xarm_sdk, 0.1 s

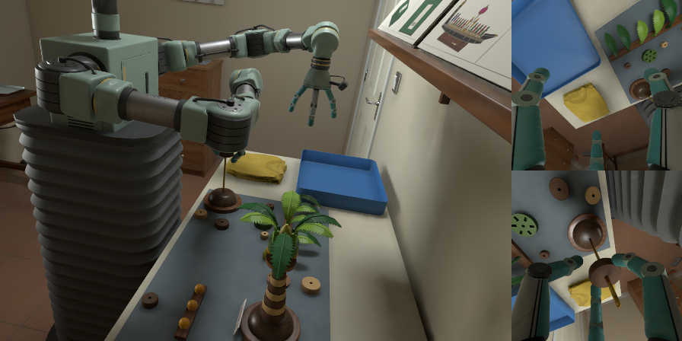R 347 105 205, -19 19 -96, -68 68 27, 51, tips 0 -32 146, 31 16 147, -31 16 147. L 582 256 319, 0 0 -100, 0 -100 0, 142, tips 0 82 147, 71 -41 147, -71 -41 147. Base. Camera 570 -909 648, -12 89 -43, 98 18 10
right.set_servo_cartesian([347.0, 104.5, 204.8, 164.4, 0.1, -134.8])
right.set_gripper_position(306)
right.move_thumb(0.0, -31.8, 146.3)
right.move_index(30.5, 15.9, 146.5)
right.move_middle(-30.6, 15.9, 146.5)
left.set_servo_cartesian([581.6, 255.7, 319.2, 179.9, 0.1, 0.1])
left.set_gripper_position(850)
left.move_thumb(0.0, 82.0, 146.6)
left.move_index(71.1, -41.1, 146.5)
left.move_middle(-71.1, -41.0, 146.5)
base.move(0.0, 0.0, 0.0)

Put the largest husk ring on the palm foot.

right.set_servo_cartesian([347.3, 104.2, 181.9, 158.7, 0.4, -134.9])
right.set_gripper_position(218)
right.move_thumb(0.0, -31.7, 146.3)
right.move_index(26.2, 15.2, 145.6)
right.move_middle(-26.0, 14.4, 145.6)
left.set_servo_cartesian([581.7, 255.7, 319.2, 180.0, 0.1, 0.0])
base.move(0.0, -0.1, 0.0)
